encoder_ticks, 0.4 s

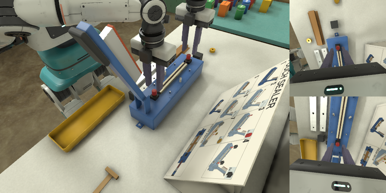R joints 118 -4 -116 62 -53 82 -38, 508 34 938, 0 0 -100, 100 8 0, 35. L joints 119 48 -113 92 109 -89 -46, 488 283 937, 0 0 -100, 100 8 0, 35. Torso joints 268. Camera 804 -300 1385, -48 46 -75, 74 67 -6
3386,2007,729,2749,1449,2979,1611,35,3401,2598,768,3094,3286,1031,1525,35,268

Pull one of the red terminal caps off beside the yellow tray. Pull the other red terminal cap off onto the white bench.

3359,2010,715,2775,1429,2939,1625,35,3376,2603,748,3112,3266,1074,1532,35,269
